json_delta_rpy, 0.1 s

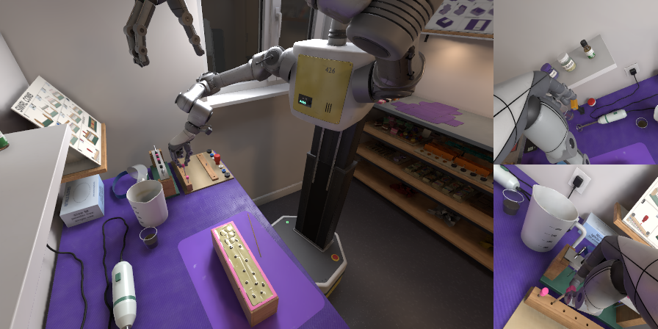R 565 -318 126, 3 -1 -100, 97 -24 3, 0, tips 17 39 134, 17 62 136, 7 47 74, -10 44 65. L 675 -6 606, 0 0 -100, -100 0 0, 104, tips 9 10 133, 25 -112 135, 6 -113 135, -11 -113 131. Base. Camera 893 461 687, -54 -61 -58, -74 67 -1

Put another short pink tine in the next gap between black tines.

{"right": {"position": {"x": 2.4, "y": -2.6, "z": 19.0}}}
